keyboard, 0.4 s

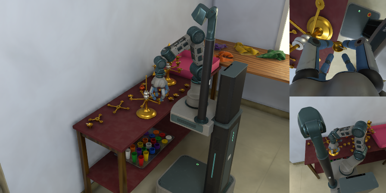R 97 1089 1834, 0 100 0, 41 0 -91, 46, tips 0 -33 158, 32 0 158, 0 33 158, -33 0 157. Base. Camera 1273, 0 51 86, 100 0 0

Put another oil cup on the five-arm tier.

> a78 r9 s54 x1
